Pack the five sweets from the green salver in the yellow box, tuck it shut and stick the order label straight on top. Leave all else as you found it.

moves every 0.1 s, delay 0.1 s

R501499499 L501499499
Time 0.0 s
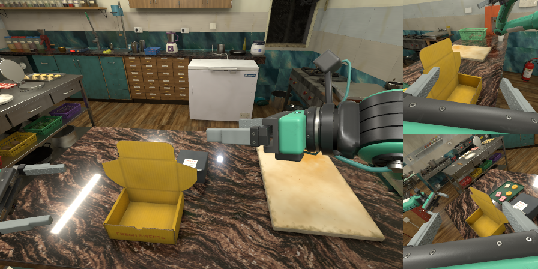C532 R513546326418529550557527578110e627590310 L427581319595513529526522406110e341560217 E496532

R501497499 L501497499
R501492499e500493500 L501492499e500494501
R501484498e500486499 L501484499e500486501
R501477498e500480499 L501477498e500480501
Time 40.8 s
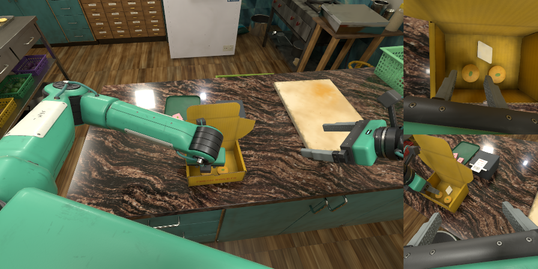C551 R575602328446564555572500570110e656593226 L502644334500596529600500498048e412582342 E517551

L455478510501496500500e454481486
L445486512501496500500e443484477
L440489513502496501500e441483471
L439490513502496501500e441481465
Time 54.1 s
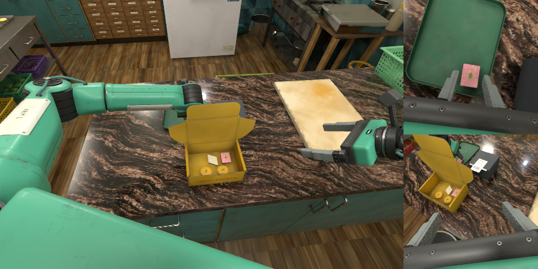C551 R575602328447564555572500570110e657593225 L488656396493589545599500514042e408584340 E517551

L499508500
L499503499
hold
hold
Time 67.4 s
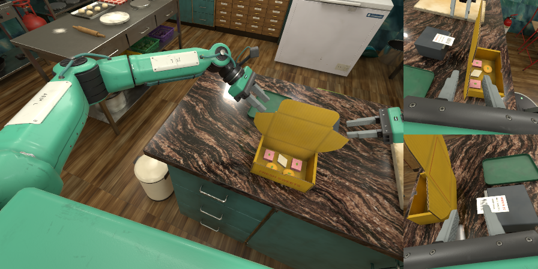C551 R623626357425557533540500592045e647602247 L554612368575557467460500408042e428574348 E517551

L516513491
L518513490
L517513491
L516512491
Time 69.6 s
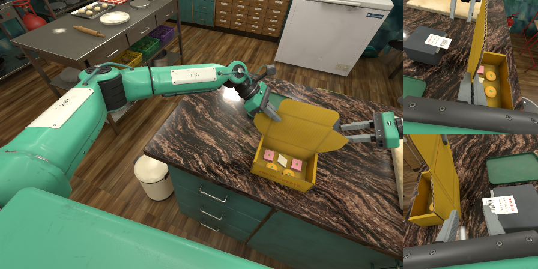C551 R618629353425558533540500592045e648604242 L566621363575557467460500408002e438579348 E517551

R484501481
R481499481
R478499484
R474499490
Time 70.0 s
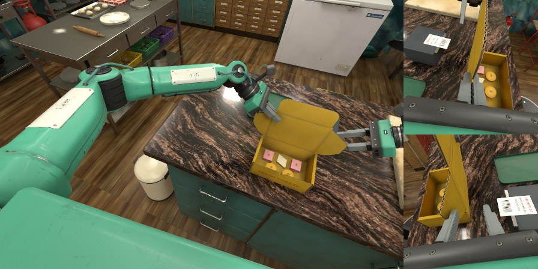C551 R611630346425558533540500592045e649605234 L565621363575557466459499409002e438579348 E517551

R472499496
R472499502
R472499506
R474499508
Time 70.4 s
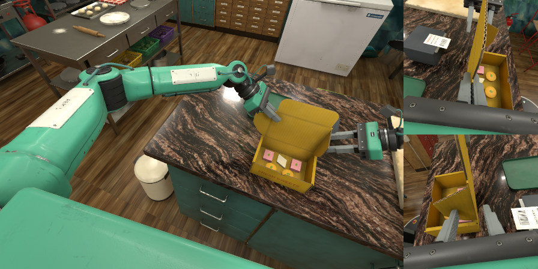C551 R600630346425558533540500592045e648607235 L565621363575557467460499408002e438579348 E517551

R476499509
R482499508
R487498505500501500460
R494499502500501500460
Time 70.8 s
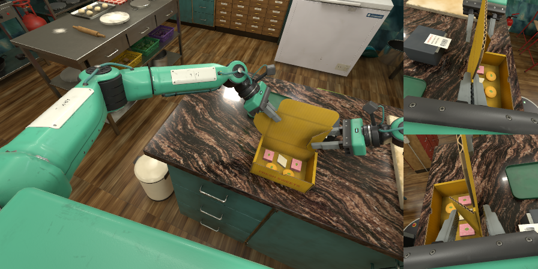C551 R592630349425558533540500592032e646608239 L566621363575557467460499408002e438579348 E517551

R498499501501500500468
R498499501
R499499502 L500499501501498499500
R499499503
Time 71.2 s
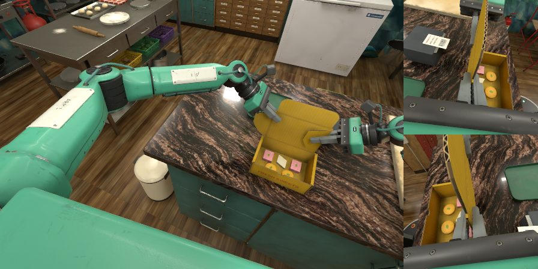C551 R593630350425558533540499592007e646609240 L566621363575557466459499409002e438579348 E517551

R500499503
hold
R500499502
hold
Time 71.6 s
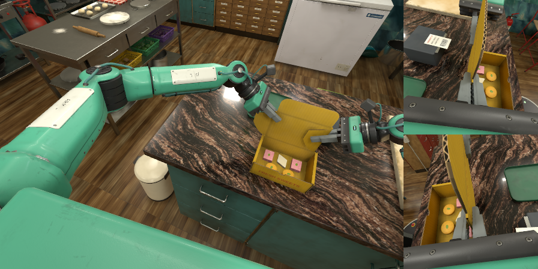C551 R593630351425558532539499592007e646609241 L566621363575557467460500408002e438579348 E517551

hold
hold
L498498499500500500540
L497497499500500500540
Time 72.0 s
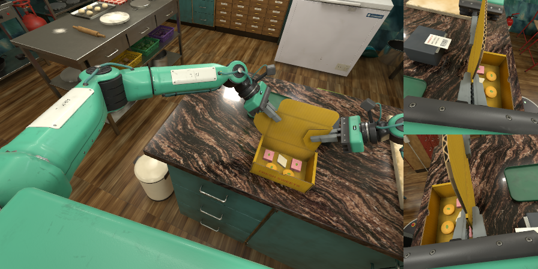C551 R593630351425558532539500592007e646609241 L566621363575557467460499408017e438579348 E517551

L495496501500499499527
L493495502
L487490505
L481485509
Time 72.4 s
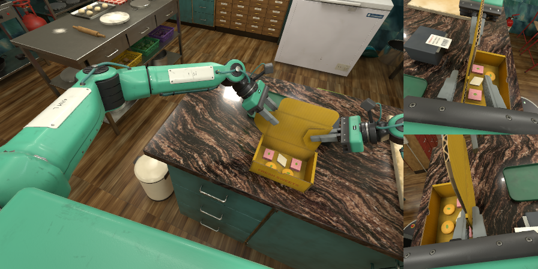C551 R593630351425557533540500592007e646609241 L563619364575557467460500408044e435578348 E517551

L478482517
L480484524
L488495530e506497501
L496508530
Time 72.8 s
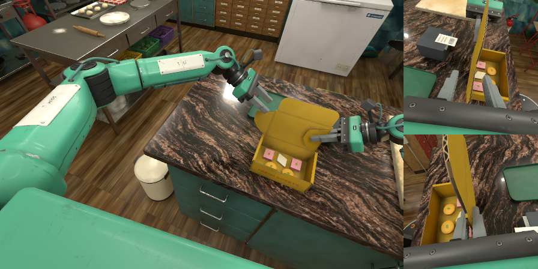C551 R593630351425557533540499592007e646609241 L556614374576557468461500408044e432576348 E517551

L498523522
L495532510
L491530496
L490522486501500500500
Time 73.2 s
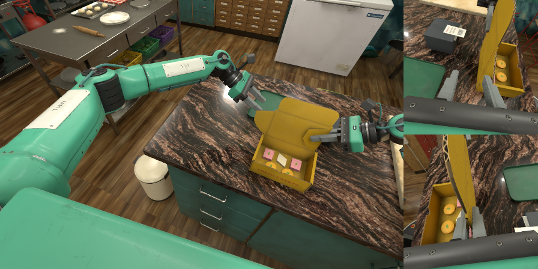C551 R593630351425557533540500592007e646609241 L554625379576557467460500408044e435582347 E517551

L492512478
L496505473
L503500472
L510499472
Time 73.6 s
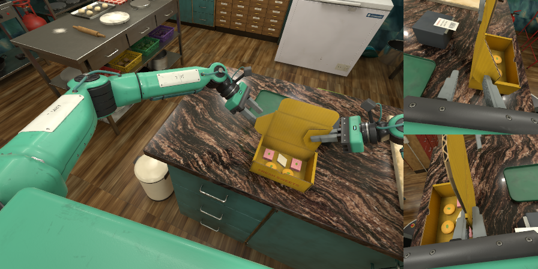C551 R593630351425557533539499592007e646609241 L553628370576557468461500408044e429583346 E517551

L517499476
L521499480
L523499484
L523498487
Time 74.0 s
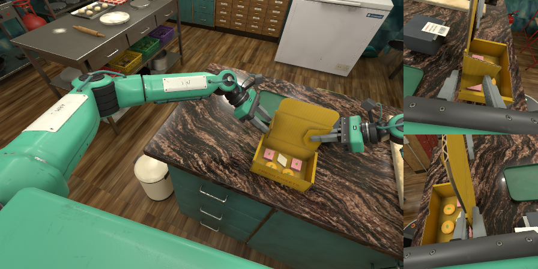C551 R593630351425557533540500592007e646609241 L561629361575557467460500408044e434583346 E517551

L518498491e519497502
L511499494500500500460
L505499497500500500460
L501499499500500500468
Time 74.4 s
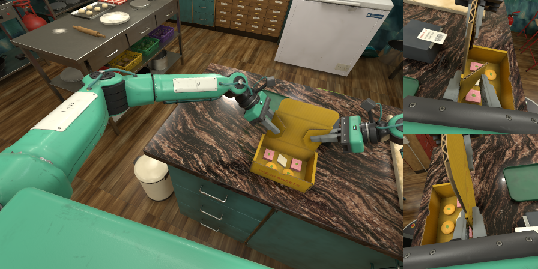C551 R593630350424557531538499593007e645609241 L567628360575557468460500408012e439582347 E517551

L500499498
R499499503500504500500 L501499499
R499499502 L501499500
L501499500
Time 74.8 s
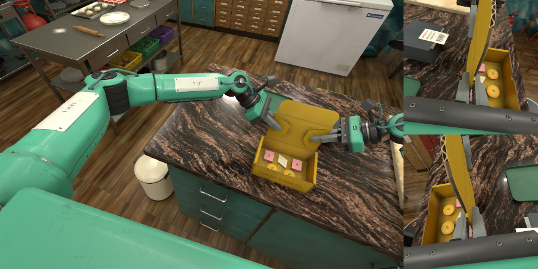C551 R593630351424557531538500593007e645609241 L568628361575557467460500409006e440582347 E517551

L501499500
L501499500
hold
hold
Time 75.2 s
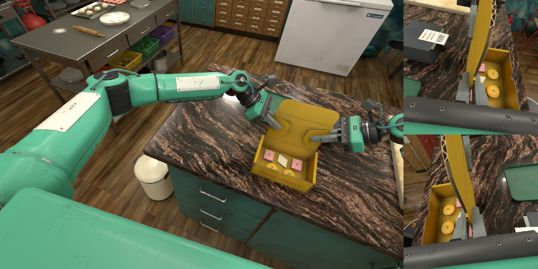C551 R593630351425557532539500592008e646609241 L568628361575557466459500409006e441582347 E517551

hold
R497499499500502500540
R496499496500502500540
R494499492500502500540
R495498489500501500540
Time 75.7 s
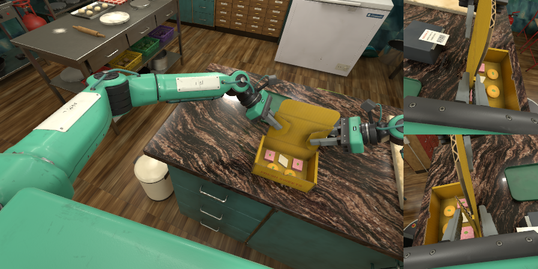C551 R593630350425557533540500592042e646609240 L568628361575557467460500409006e441582347 E517551

R499498487
R505497486
R516496485
R526494484
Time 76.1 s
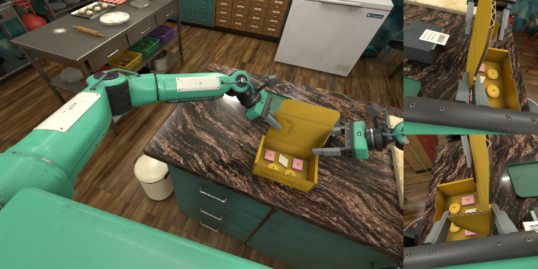C551 R595629344425557533540500592071e649607233 L568628361575557467460500408006e441582347 E517551

R530491489496500502500
R526488496491500504483
R518485509484500507500
R511481520479500509500
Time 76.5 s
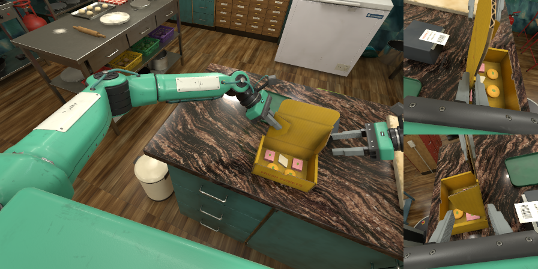C551 R607624343422557526540514590054e650603236 L568628361575557467460500408006e441583347 E517551

R507478527476500511500
R504477528475500511500
R498477527477500509500
R490477526481500508500
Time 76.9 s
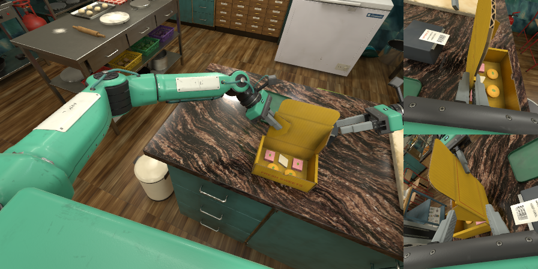C551 R609615354413549506535551578054e644598259 L568628361575557467460500408006e441582347 E517551

R477480524488500505500
R466483521495500502500
R464486513
R467489503500500500500
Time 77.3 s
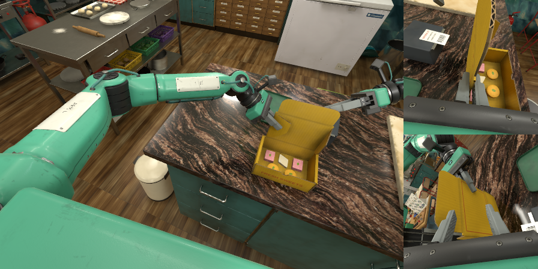C551 R597608363411545501531562572054e638596270 L568628361575557467460500408006e441582347 E517551

R475494491
R481499481
R486504477
R488510477
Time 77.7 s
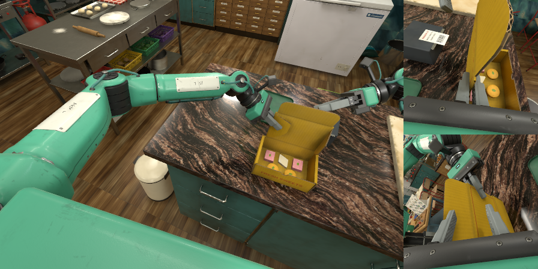C551 R589607358411545501532562572054e640599265 L568628360575558466458501409006e441582347 E517551

R489517480
R491522485
R495524490
R498523495
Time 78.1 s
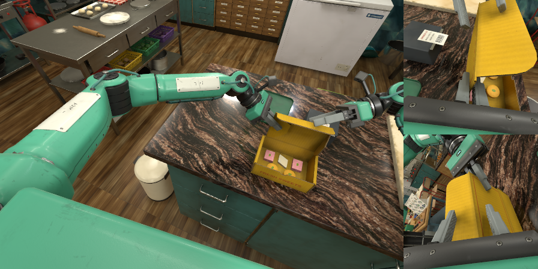C551 R586615352410544501531562572054e641604259 L568629361575558466458501409006e441583347 E517551

R499518498
R500512500500500499486
R500507500
hold
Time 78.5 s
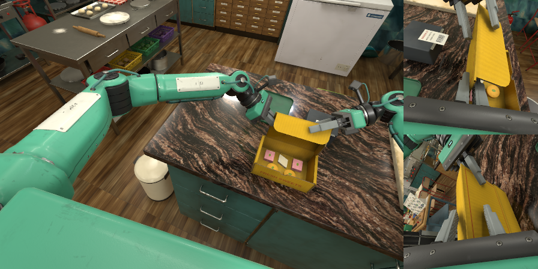C551 R586619352410544501531562572044e640605258 L568628361575557466459500409006e441583347 E517551

hold
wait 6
L499499498500498500540
L498499496500498500540
L496499492499499500540
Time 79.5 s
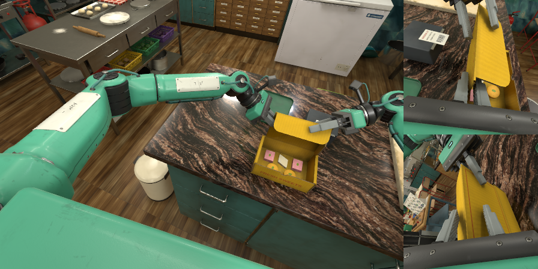C551 R586619352410544501531562572044e640606258 L568628360575557468460501408032e440582347 E517551

L494499490499500500538
L490499491500500500500
L484498496
L475497503
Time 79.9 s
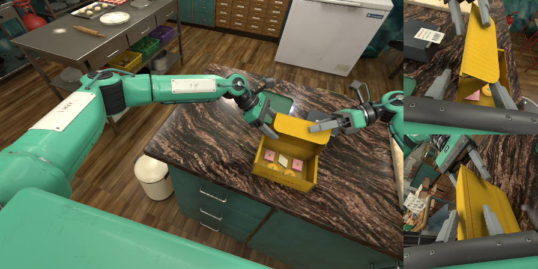C551 R586619352410544501531562572044e640606258 L564628357575557467460500408070e435582347 E517551

L468496510
L464495514
R499504499500500499500 L465495514
R498504496503500498500 L473496511
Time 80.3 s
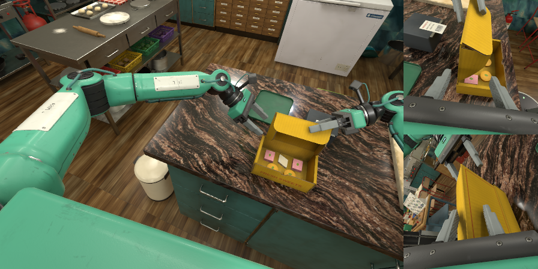C551 R586619352410544501531562572044e641606258 L550626362575557468460500408070e424581345 E517551

R496505493506500496500 L482498507
R494507488511500494500 L492499503
R493509485515500492500
R492511483518500490500
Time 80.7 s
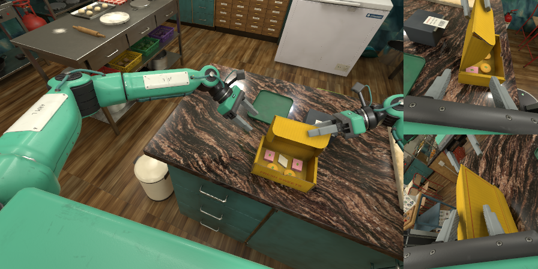C551 R584620347414550509535546581044e644606251 L545626364575557467460500408070e420582345 E517551

R491513482519500490500 L499499500
R491515483520500490500
R491516484520500490500
R492517485520500490500
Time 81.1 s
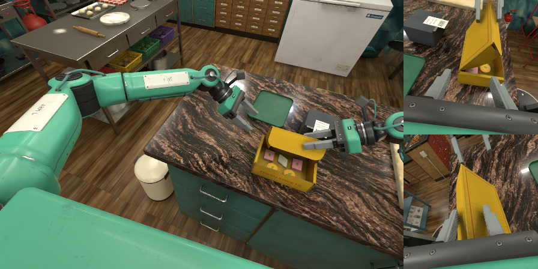C551 R581625340421556526540515591044e648608237 L545626365575557467460500408070e420582345 E517551

R493518486520500490500
R494519487519500490500
R494519489519500490500
R495518491518500491500
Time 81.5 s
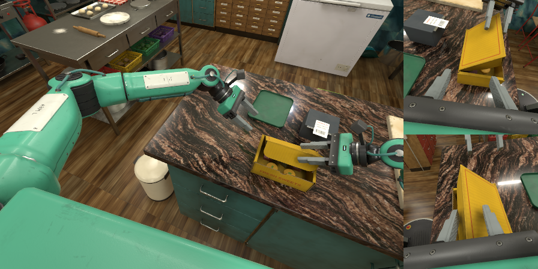C551 R578631335429556543540482590042e649609224 L545626365575557467460500408070e420582345 E517551

R496517492517500492500
R497515493515501493500
R498512494512501494500
R499509496509500495500
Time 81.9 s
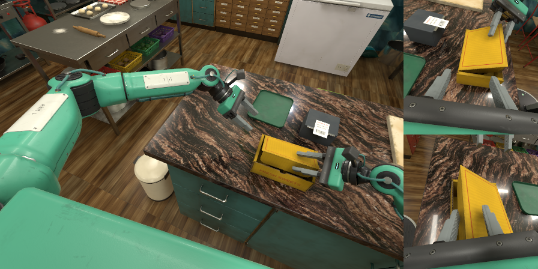C551 R577637332435552555537458583041e649610215 L545626365575557467460500408070e420582345 E517551

R500506497506500497500
R500503498
R500501499500500499500
R500500499496500501500
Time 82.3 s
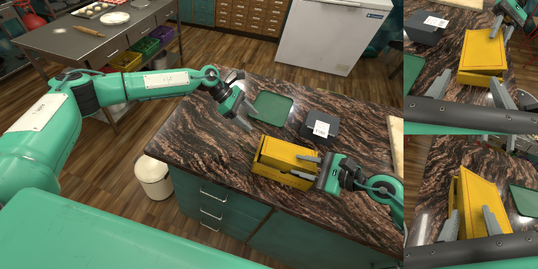C551 R577639331436550558536453580041e648610213 L545626365575557467460500408070e420582345 E517551

R500500500492500503500
R500500500486500506500
R500500500481500508500
R499501499479500509500
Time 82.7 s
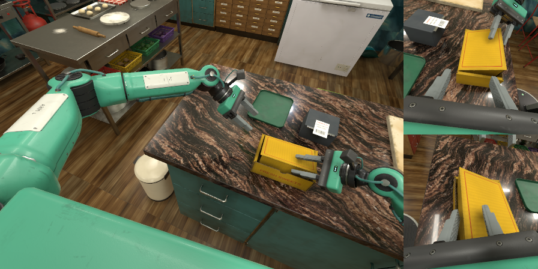C551 R577639331431555548539472588041e649610218 L545626365575557467460500408070e420582345 E517551

R498503497480500509529
R497504493484500507500
R495505490490500504500
R495507491494500502500
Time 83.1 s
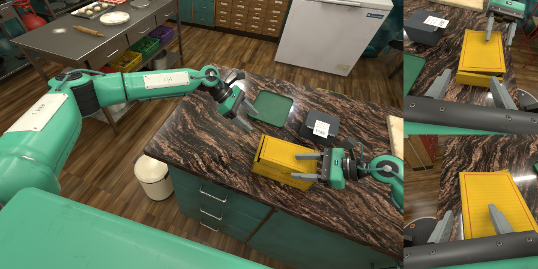C551 R576640329426557536540495591070e648611221 L545626364575557467460500408070e420582344 E517551

R496508493497500501500
R498509496
R498510498499500500500
R498508499
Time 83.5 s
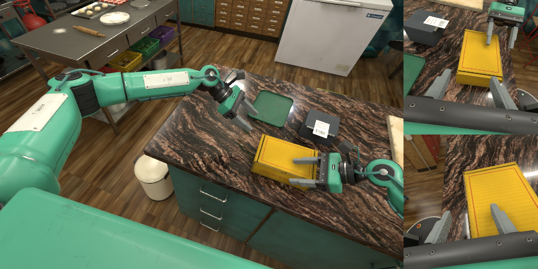C551 R575645327425557533540500591070e648612221 L545626365575557467460500408070e420582345 E517551

R499506499
hold
hold
hold
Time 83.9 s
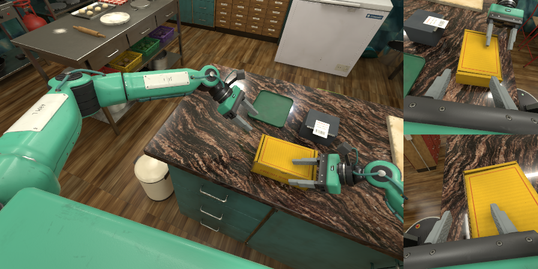C551 R576645328425557534540498591070e648612221 L545626365575557467460500408070e421582345 E517551

hold
R499505498
L500499499
L501499499
hold
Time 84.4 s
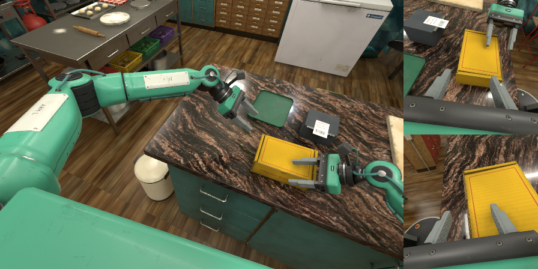C551 R576645327425556534540498591070e648612221 L545626365575557467460500408070e421582345 E517551

hold
hold
R499501499 L499499500
R500495498
R504482497
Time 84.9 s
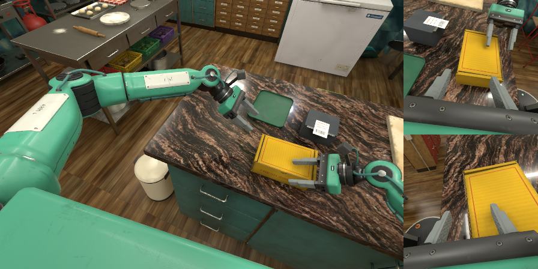C551 R576644327425557534540499591070e648611221 L545626365575557467460500408070e421582345 E517551

R509467495
R515459492500501501500
R520459491499502503460
R522467497498506508500
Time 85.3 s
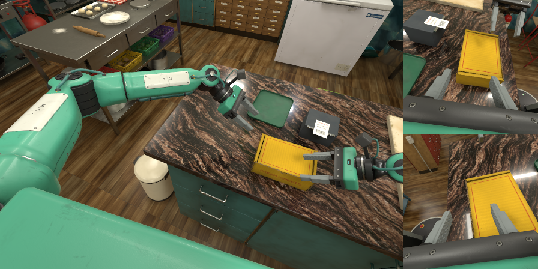C551 R582629324425556534542501591069e653603217 L545626364575557467460500408070e420581345 E517551

R520478505496511513500
R518489511495515517500
R518495514495517520500
R518498515494518521500
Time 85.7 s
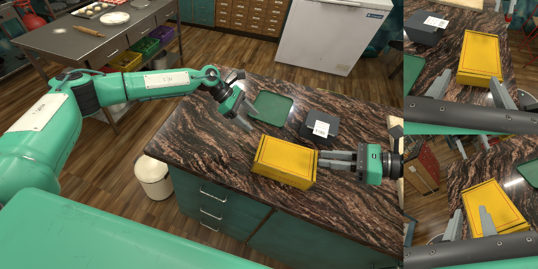C551 R591623329421541546557519580030e653602211 L545626364575557467460500408070e420581345 E517551

R518499516494518521500
R518499516494518521500
R519498516494518521500
R520498516495518521500
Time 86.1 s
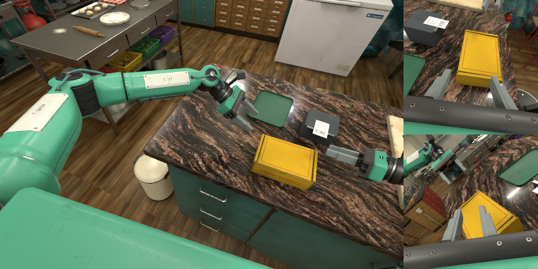C551 R599623336426522564566546560030e649608208 L545626364575557467460500408070e420582345 E517551

R519499515495519521500
R520499515494519521500
R520499515494518521500
R521499515494518521500
